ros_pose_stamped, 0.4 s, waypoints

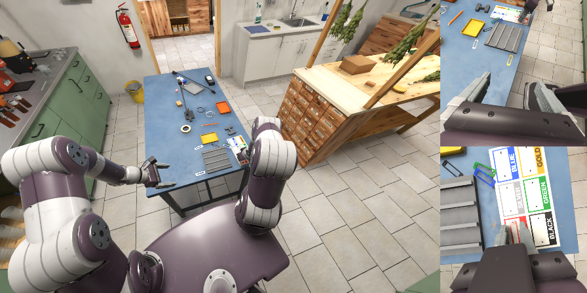R 413 -396 24, 43 -5 -90, -11 -99 1, 26. L 405 42 183, 6 -68 -73, -100 0 -8, 94. Camera 8 -34 845, 53 -27 -80, -45 -89 0
right_pose: {position: {x: 0.4134, y: -0.3958, z: 0.0237}, orientation: {x: 0.974, y: -0.051, z: 0.222, w: 0.015}}
right_gripper: {position: 0.0261}
left_pose: {position: {x: 0.4046, y: 0.0425, z: 0.1829}, orientation: {x: 0.648, y: -0.668, z: 0.285, w: 0.229}}
left_gripper: {position: 0.0940}

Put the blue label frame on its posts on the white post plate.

right_pose: {position: {x: 0.4136, y: -0.3956, z: 0.0270}, orientation: {x: 0.973, y: -0.051, z: 0.223, w: 0.014}}
right_gripper: {position: 0.0312}
left_pose: {position: {x: 0.4047, y: 0.0423, z: 0.1829}, orientation: {x: 0.648, y: -0.668, z: 0.286, w: 0.229}}
